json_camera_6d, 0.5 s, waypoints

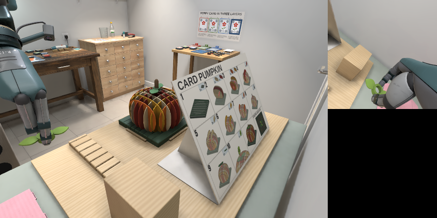R -205 40 311, -1 88 47, 65 37 -66, 11, tips 15 29 124, 15 65 125, 6 44 67. Base. Camera 1246, 1 -88 -47
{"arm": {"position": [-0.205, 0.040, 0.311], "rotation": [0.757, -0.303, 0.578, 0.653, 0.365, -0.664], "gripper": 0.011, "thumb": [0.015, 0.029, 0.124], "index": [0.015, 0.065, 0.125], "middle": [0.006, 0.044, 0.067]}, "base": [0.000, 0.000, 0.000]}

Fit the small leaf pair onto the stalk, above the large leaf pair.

{"arm": {"position": [-0.204, 0.039, 0.312], "rotation": [0.757, -0.304, 0.579, 0.654, 0.365, -0.663], "gripper": 0.000, "thumb": [0.016, 0.033, 0.123], "index": [0.016, 0.061, 0.124], "middle": [0.006, 0.044, 0.068]}, "base": [0.000, 0.000, 0.154]}
